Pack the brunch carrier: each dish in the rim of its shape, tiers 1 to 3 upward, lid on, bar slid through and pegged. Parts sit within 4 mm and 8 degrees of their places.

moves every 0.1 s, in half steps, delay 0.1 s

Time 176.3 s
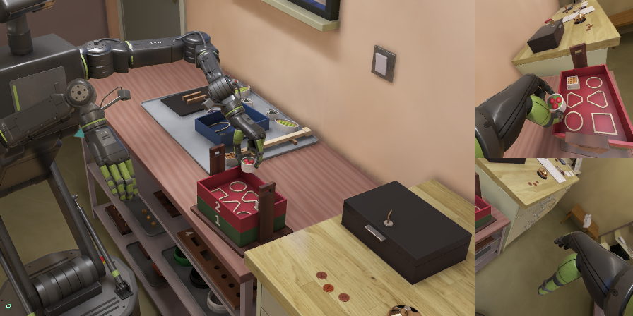C532 R427711553500600501564501423096t515488623i521606624m504606625r487607622l472604602e342688551 L506743620498595470413513548023t515479624i515427625m506455562r490458556l478458551e465695723

L485506395498478499500e524508389
L484510397500478500500
L484516407500480500500
L485524422498484499500
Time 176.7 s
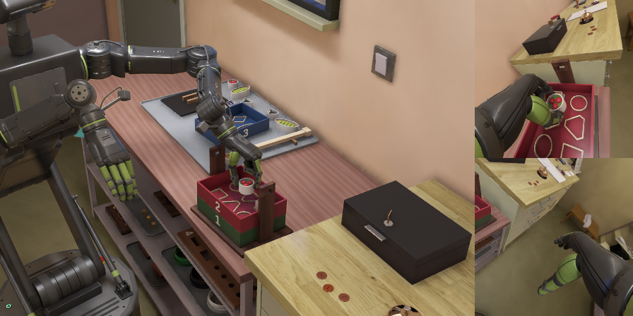C532 R427711553500600501564501423096t515488623i521606624m504606625r487607622l472604602e342688551 L504745596503595470407514534023t515479624i515427625m506455562r490458556l478458551e470697699

L488532445500488500500
L494534468500492500500
L495526486
L497516498
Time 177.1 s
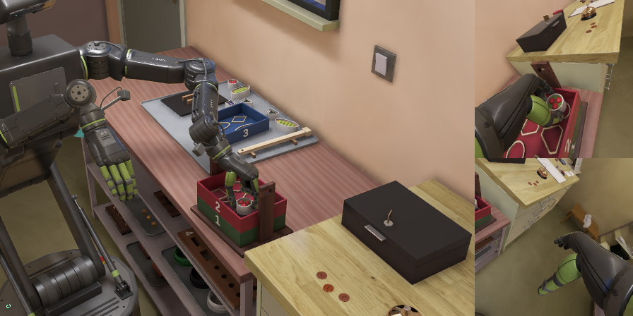C532 R427711553500600501564501423096t515488623i521606624m504606625r487607622l472604602e342688551 L503753585505595471404513526023t515479624i515427625m506455562r490458556l478458551e470701683

L497504500
L497500500
hold
hold
hold
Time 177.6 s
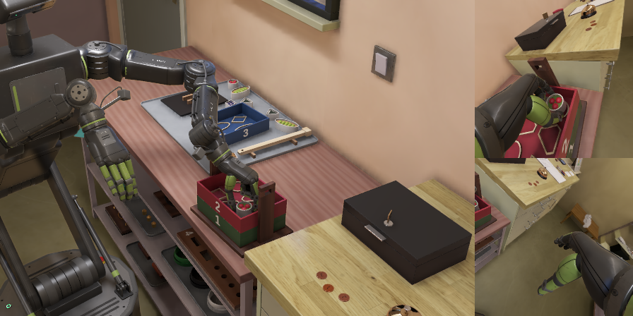C532 R427711553500600501564501423096t515488623i521606624m504606625r487607622l472604602e342688551 L503754585506595470405514526023t515479624i515427625m506455562r490458556l478458551e469702683

hold
L496496502
hold
L496496502
hold
hold
L497496500
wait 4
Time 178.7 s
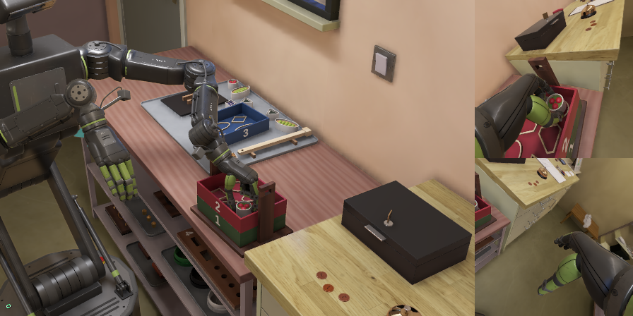C532 R427711553500600501564501423096t515488623i521606624m504606625r487607622l472604602e342688551 L502754585506595470405514526023t515479624i515427625m506455562r490458556l478458551e470702683

L497502500
L498508499
L498512499
L497512500
L499510502
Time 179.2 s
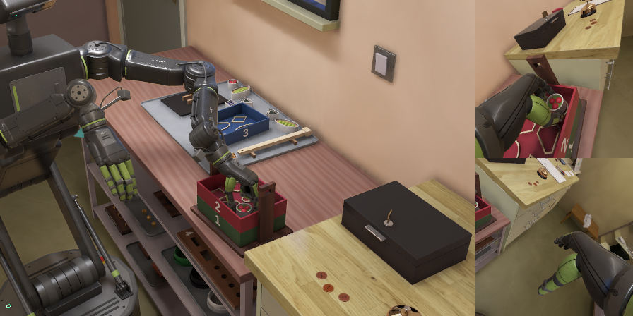C532 R427711553500600501564501423096t515488623i521606624m504606625r487607622l472604602e342688551 L503756585505595470405514526023t515479624i515427625m506455562r490458556l478458551e469703683

L499506502
L497502500
L497498500502500501500
hold
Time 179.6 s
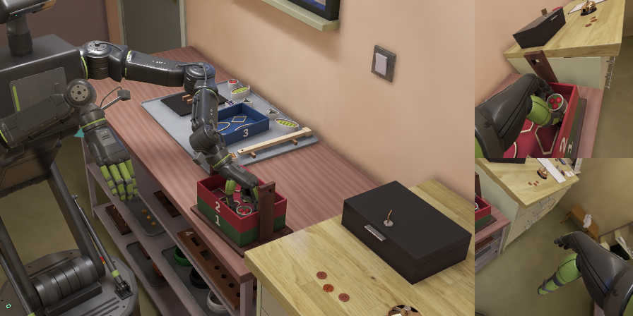C532 R427711553500600501564501423096t515488623i521606624m504606625r487607622l472604602e342688551 L503758585506595470405514526023t515479624i515427625m506455562r490458556l478458551e469704683

L497498500
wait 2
Lt500492499i501507499
Lt499500500i500501500
Lt500502500i500498500
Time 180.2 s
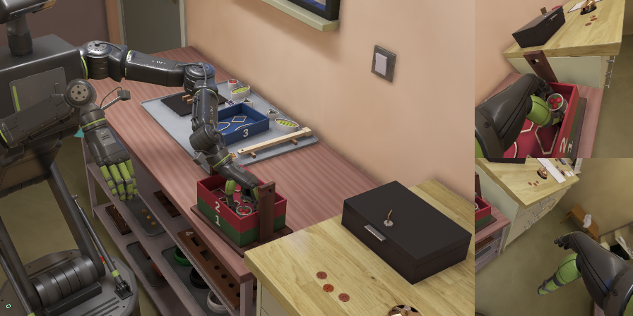C532 R427711553500600501564501423096t515488623i521606624m504606625r487607622l472604602e342688551 L503758585505596471404513526023t515479625i515427625m506455562r490458556l478458551e469704682

Lt500504500i500496500
hold
Lt500503500
hold
Lt500502500
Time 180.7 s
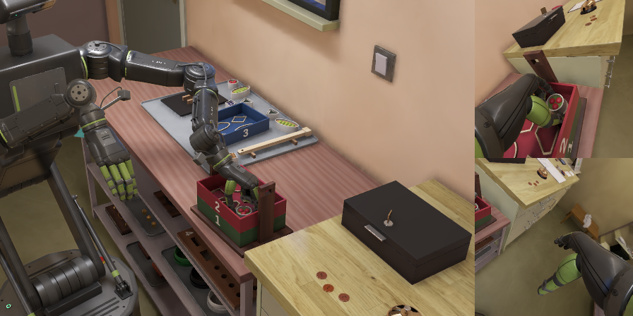C532 R427711553500600501564501423096t515488623i521606624m504606625r487607622l472604602e342688551 L503758586505596471404513526029t515483625i515423625m506455562r490458556l478458551e469704682

L497494500t500502500
L497488500t500501500i500501500
L497472500t500501500m500501502r500501502l500501501
L497454500i500499500m500501506r500500504l500502504e503474500
L496450499i500499500r500501503l501503504
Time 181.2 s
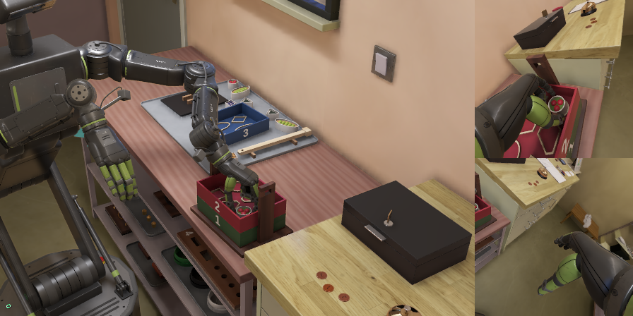C532 R427711553500600501564501423096t515488623i521606624m504606625r487607622l472604602e342688551 L503755586505596471404513526030t515485625i515424625m506455563r490459557l478458551e469703683

L497458500m500500506r500501507l501502505
L497474500t500499500m500500506r500501505
Lm500501505
Lm500501504r500500502l500500502
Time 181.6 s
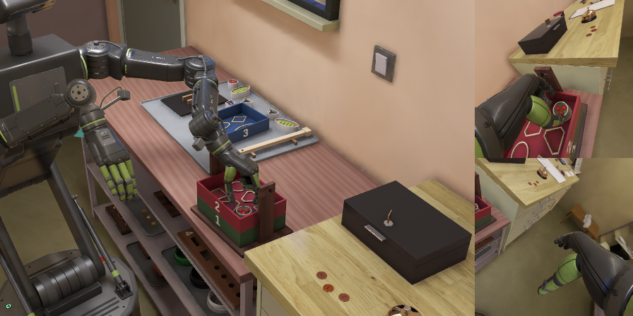C532 R427711553500600501564501423096t515488623i521606624m504606625r487607622l472604602e342688551 L503747585505596471404513526030t515485625i515423625m506456572r490460564l479461557e470699683

Lr500500502
Ll500500502
L497492500
L497482500
L497464500
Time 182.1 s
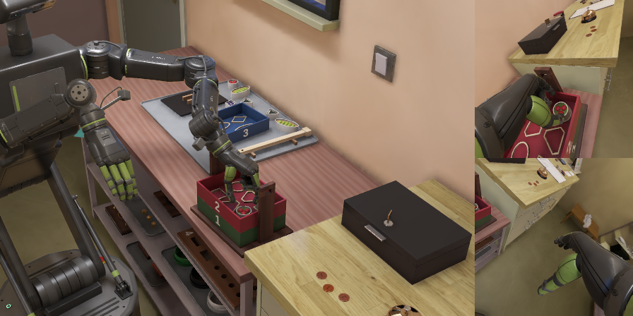C532 R427711553500600501564501423096t515488623i521606624m504606625r487607622l472604602e342688551 L503747585505596471404513526029t515484625i515423625m506457574r490460566l478461559e470699683

L497446500
L497436500
L497434500
L497442500
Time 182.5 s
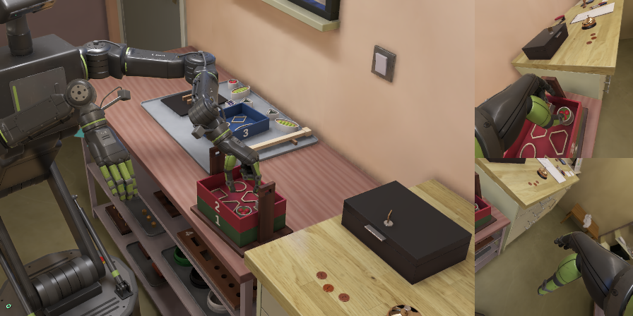C532 R427711553500600501564501423096t515488623i521606624m504606625r487607622l472604602e342688551 L503737585505596471404513526029t515484625i515423625m506457574r490460566l478461559e470695683

L497458500
L497476500e499484494
L497490500
hold
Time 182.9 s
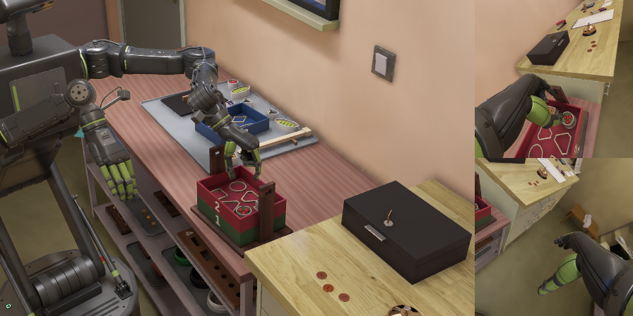C532 R427711553500600501564501423096t515488623i521606624m504606625r487607622l472604602e342688551 L503728585505596471404513526029t515484625i515423625m506457574r490460566l478461559e470691683

hold
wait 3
Lt500503500i501495501m500500504
Lt500512501i503488502m499498521
Lt500521500i505479500m498478542
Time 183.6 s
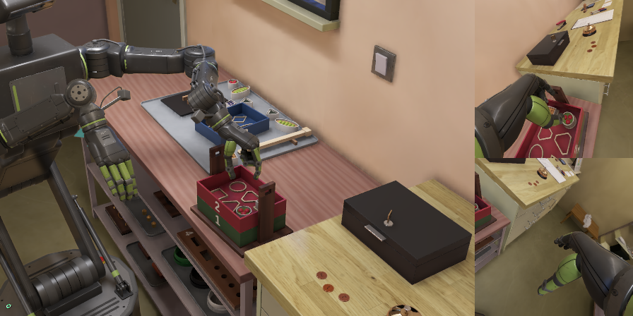C532 R427711553500600501564501423096t515488623i521606624m504606625r487607622l472604602e342688551 L503728585505596471404513526030t515484625i515422625m506457575r490460566l478461559e470691683

Lt501522499i505480499m500445545
Lt501518498i506487499m501446530
Lt500510498i504491498m502458509
Lm501481500
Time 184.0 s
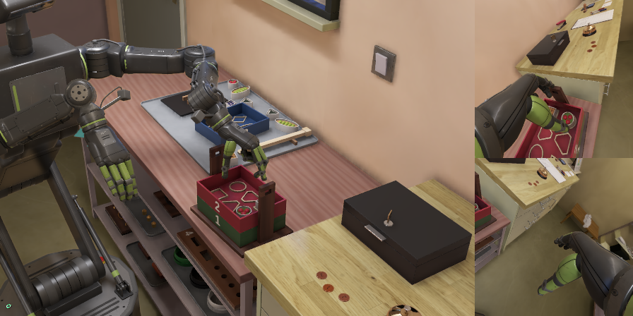C532 R427711553500600501564501423096t515488623i521606624m504606625r487607622l472604602e342688551 L503728585505596471404513526087t515508624i521398625m505413625r490460566l478461559e470691683

Li501497499
Lt500493501i500507501m500507500
L499496512501498498500t500489501i500512501m500512500
L501494526501496498500t500485501i500513501m500512500
